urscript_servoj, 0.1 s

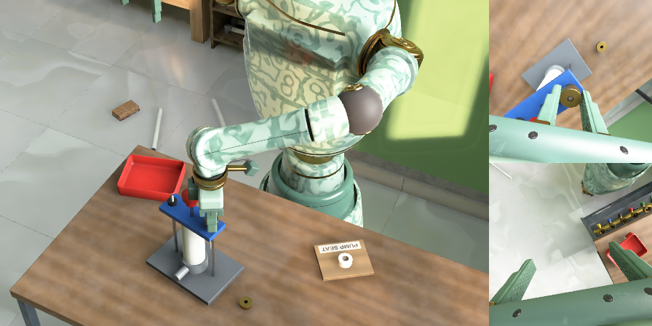R joints 36 145 -22 134 162 -84 35, 259 -398 335, 0 0 -100, 0 100 0, 110. L joints 120 21 -121 76 -90 88 155, 572 147 207, 0 0 -100, 71 70 0, 29. Torso joints 304. Base. Camera 1299 878 1394, -53 -47 -70, -67 74 1
servoj([0.6358, 2.5352, -0.3866, 2.3317, 2.8197, -1.4715, 0.6037]) # right
rq_move(0) # right
servoj([2.1022, 0.3688, -2.1138, 1.3322, -1.5651, 1.5399, 2.7013]) # left
rq_move(187) # left
set_torso([0.304])
set_base([0.000, 0.000, 0.0000])

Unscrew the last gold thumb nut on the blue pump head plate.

servoj([2.1024, 0.3675, -2.1132, 1.3293, -1.5650, 1.5424, 2.7445]) # left
rq_move(199) # left
set_base([0.000, 0.000, -0.0002])
